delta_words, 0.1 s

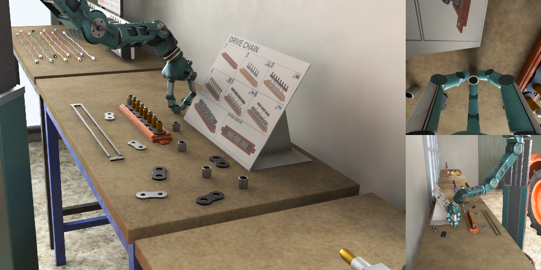R -63 524 1645, 0 100 0, -100 0 -5, 17, tips 0 -17 152, 15 9 152, -14 8 152. Base. Camera 551, 1 35 94, 100 -4 0

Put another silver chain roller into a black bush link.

R up 13 close 15t500510496i487493494m510494495 B500500500
